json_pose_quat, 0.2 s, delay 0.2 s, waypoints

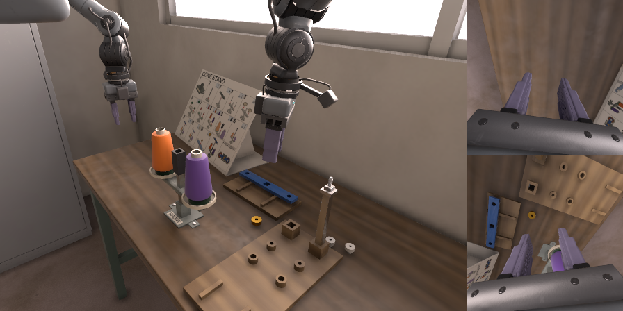R 401 -193 248, -4 6 -100, -82 -57 0, 42. L 282 382 171, 0 0 -100, 99 -13 0, 42. Base. Camera -9 -592 528, 54 70 -46, 80 -61 1
{"right": {"position": [0.401, -0.193, 0.248], "rotation": [0.016, -0.885, 0.464, 0.034], "gripper": 0.042}, "left": {"position": [0.282, 0.382, 0.171], "rotation": [0.001, -0.752, -0.659, 0.001], "gripper": 0.042}, "base": [0.000, 0.000, 0.000]}

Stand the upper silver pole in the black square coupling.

{"right": {"position": [0.448, -0.279, 0.238], "rotation": [0.003, -0.769, 0.639, 0.006]}, "left": {"position": [0.283, 0.382, 0.171], "rotation": [0.001, -0.751, -0.660, 0.001]}}
